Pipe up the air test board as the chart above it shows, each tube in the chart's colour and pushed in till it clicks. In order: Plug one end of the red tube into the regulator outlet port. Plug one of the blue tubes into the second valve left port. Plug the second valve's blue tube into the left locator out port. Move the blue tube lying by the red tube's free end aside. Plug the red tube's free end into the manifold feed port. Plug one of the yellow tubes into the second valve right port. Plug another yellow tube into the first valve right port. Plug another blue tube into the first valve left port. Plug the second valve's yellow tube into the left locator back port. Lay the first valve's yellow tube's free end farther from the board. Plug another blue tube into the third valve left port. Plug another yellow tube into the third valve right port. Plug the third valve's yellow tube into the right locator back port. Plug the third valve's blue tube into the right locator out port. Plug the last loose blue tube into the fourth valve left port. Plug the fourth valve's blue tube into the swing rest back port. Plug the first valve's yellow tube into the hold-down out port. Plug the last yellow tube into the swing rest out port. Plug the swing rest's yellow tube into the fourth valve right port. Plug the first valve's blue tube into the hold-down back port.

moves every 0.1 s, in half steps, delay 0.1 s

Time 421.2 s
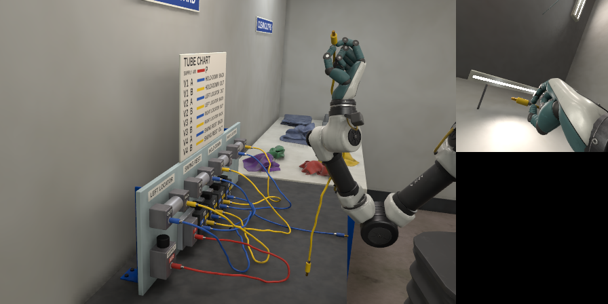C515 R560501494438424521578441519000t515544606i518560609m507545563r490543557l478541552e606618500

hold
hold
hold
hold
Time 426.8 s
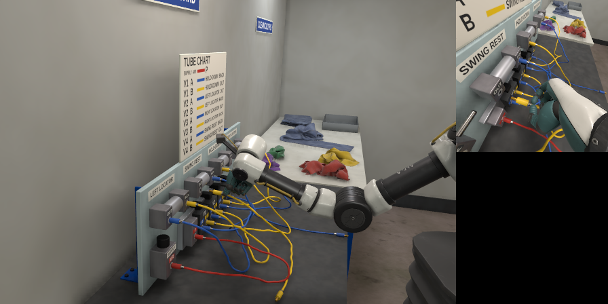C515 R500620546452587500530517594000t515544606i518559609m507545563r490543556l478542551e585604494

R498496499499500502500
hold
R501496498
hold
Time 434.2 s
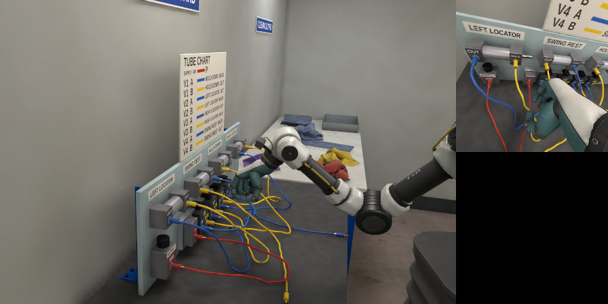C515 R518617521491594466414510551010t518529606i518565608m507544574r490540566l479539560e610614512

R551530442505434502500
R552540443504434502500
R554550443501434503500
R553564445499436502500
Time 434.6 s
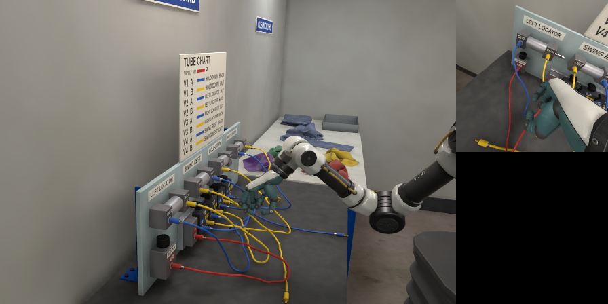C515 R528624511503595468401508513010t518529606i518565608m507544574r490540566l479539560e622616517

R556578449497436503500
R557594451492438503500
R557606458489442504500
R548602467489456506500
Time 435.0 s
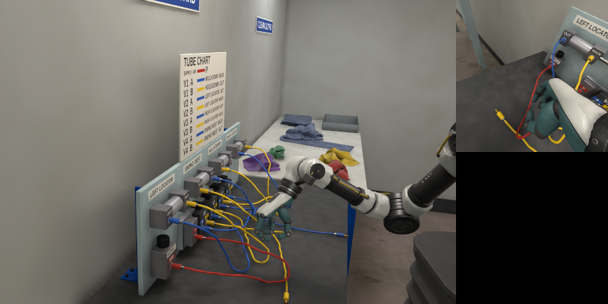C515 R541644500516594469406505465010t518529606i518565608m507544574r490540566l479539560e632618517

R532586477491472505500
R518560489494486504500
R507534494497494501500
R503516497
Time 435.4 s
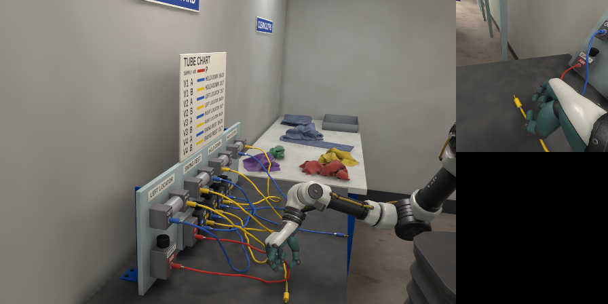C515 R546657497518593467412500453010t518529606i518565608m507544574r490540566l479539560e636621514

hold
hold
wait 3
R498498499
hold
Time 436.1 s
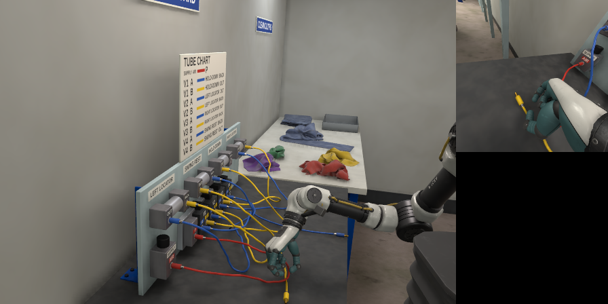C515 R546658497518593467412501452010t518529606i518565608m507544574r490540566l479539560e636621514

hold
hold
R499512487
R500528476499502502500
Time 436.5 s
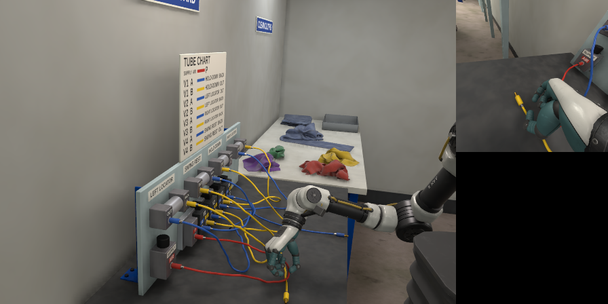C515 R546660496518593467412500453010t518529606i518565608m507544574r490540566l479539560e635621513

R500544471
R501548474
R499540482
R500526491
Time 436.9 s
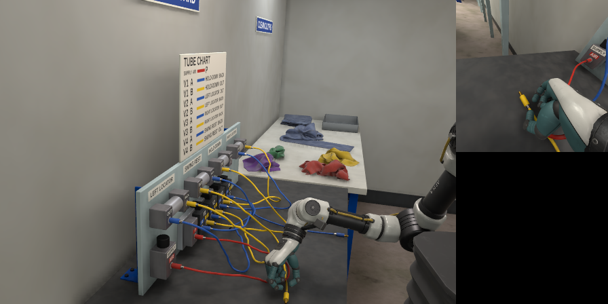C515 R545669492517593467412500453010t518529606i518565608m507544574r490540566l479539560e635625506

hold
R501502498
hold
hold
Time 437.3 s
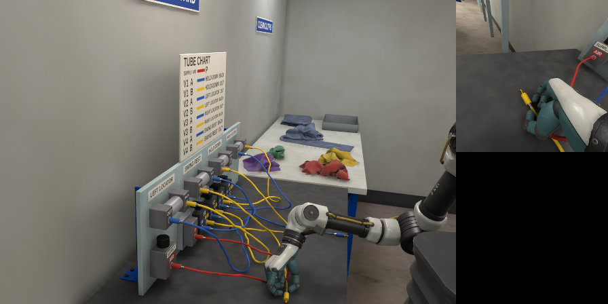C515 R545670492517593467412500453010t518529606i518565608m507544574r490540566l479539560e635626505

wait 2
Rt500505500i501495500
hold
Ri500495500
Rt500502500i500495500
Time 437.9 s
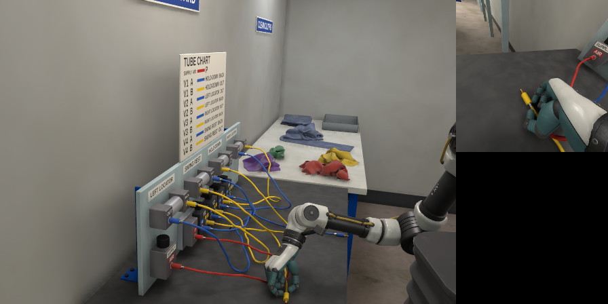C515 R545670492517593467412500453004t518533607i518560608m507544574r490540566l479539560e635626505

Rt500502500i500501500
Rt500498500i500499500
Rt500504497i501493497m500500499r500500499l500500499
Rt501513492i503485492m500500497r500500497l500500497
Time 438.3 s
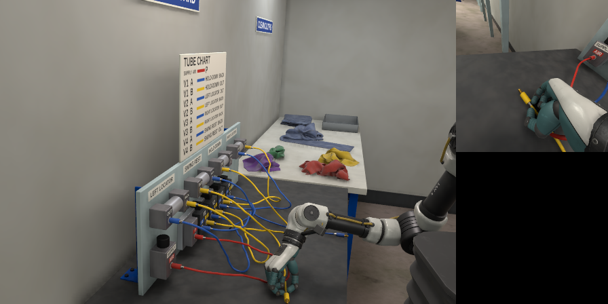C515 R545670492517593467412500453002t518534606i518557607m507544574r490540566l479539559e635626505

Rt503522486i505479486
Rt503521487i504482487m500500497r500500497l501500497
R502492496t503517491i503486491m500500497r500500497l501501498
R502486496t502512494i502489494m500500497l501501498
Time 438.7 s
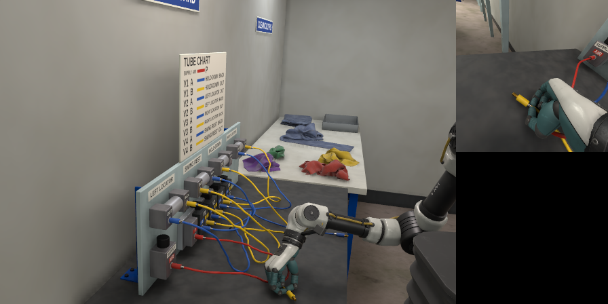C515 R546670492517593467412500453000t517538605i519553606m507544570r490540562l479539556e636626505

R510472492t502513493i502488493m500500497r500500497l500500498
R525458483t502514492i502487492m500500497l500500498
R530456478t502515491i502486491m500500497r500501497l500500498
R523466482t503518489i503484489m500500497l500501498
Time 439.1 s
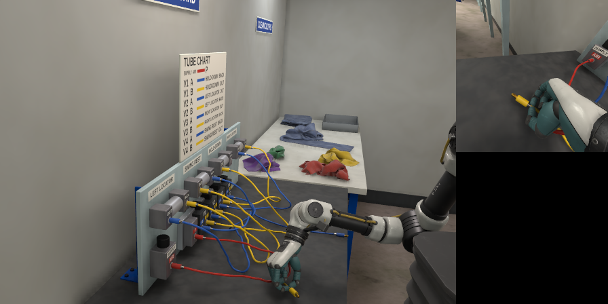C515 R549664490517593467412500453000t517537606i520553607m507544567r490540559l479540554e640625507

R514480489t503520487i503482487m500500497r500501498l500501498
Rt503521487m500501498r500501498
Rt503521486i504481486m500501498l500501499
Rr499501499
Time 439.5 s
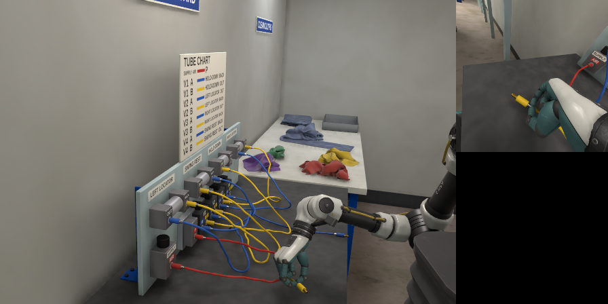C515 R551661488517593467412500453000t517538606i519553607m507545563r490542556l478541551e642625508

Rt504522485i505480485r499502499
R501494498501502498500t504523484i505479484
R515482500499502488500
R530464502499502478500t504524483
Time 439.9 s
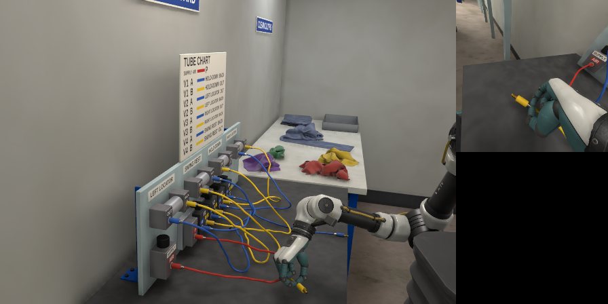C515 R552660489520592466411502454000t517538606i519552607m507545562r490543556l478542551e642624508

R535442516500506467500i505479483
R531424527500510461500t505525482i506478482
R519412541504518458500
R506412551506524459500
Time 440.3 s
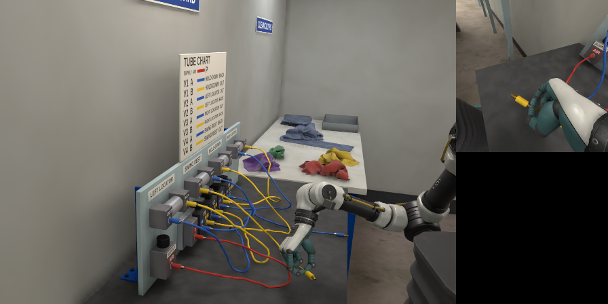C515 R559647494539585465411524460000t517538606i519552607m507545562r490543556l478542551e639618519

R491414558508530464500
R483416562508534468500
R476420564507538475500
R470424561507540479500
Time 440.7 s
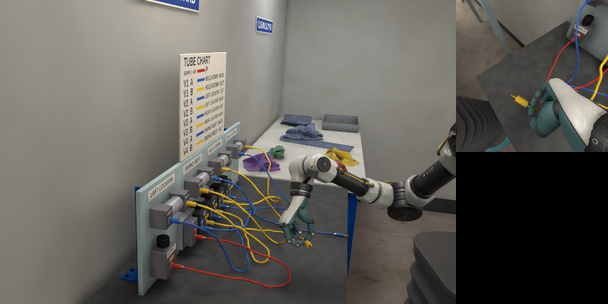C515 R557632504548578460412543479000t517538606i519552607m507545562r490543556l478542551e631607530

R466430561506542483500
R465436559502544486500
R471450550500538489500
R478464534501528494500
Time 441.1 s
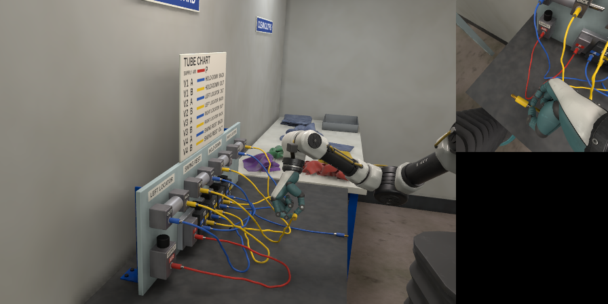C515 R550618517542573447416554508000t517538606i519552607m507545562r490543556l478542551e625599536

R486478520501516498500
R493488510500508500500
R497492501500504500500
hold
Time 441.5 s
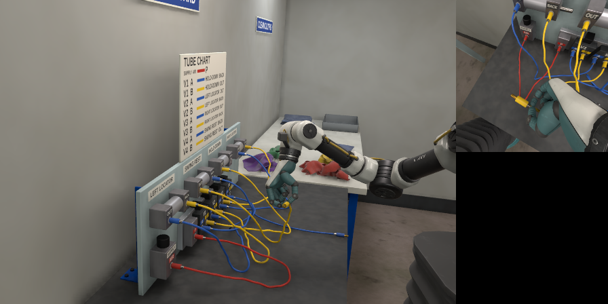C515 R547615521539573443418555515000t517538606i519552607m507545562r490543556l478542551e624597536

hold
R501498498
hold
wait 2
B500499500
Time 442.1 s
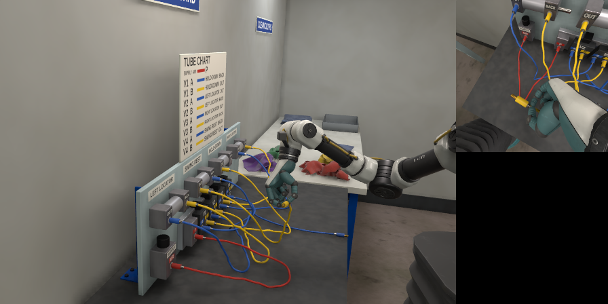C515 R547615521539573443418555515000t517538606i519552607m507545562r490543556l478542551e624597536

B500494501
B500488502
B499482503
B499476504
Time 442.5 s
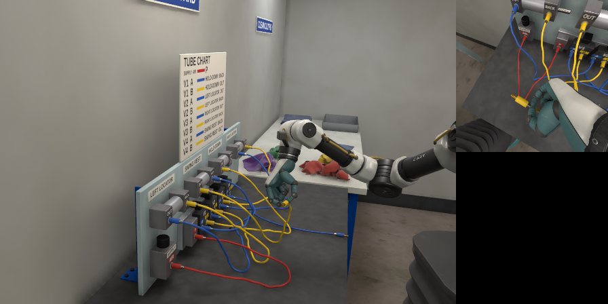C515 R547615524539573444418555515000t517538606i519552607m507545562r490543556l478542551e624597541

B499470505
B499466506
B499461506
B499458507
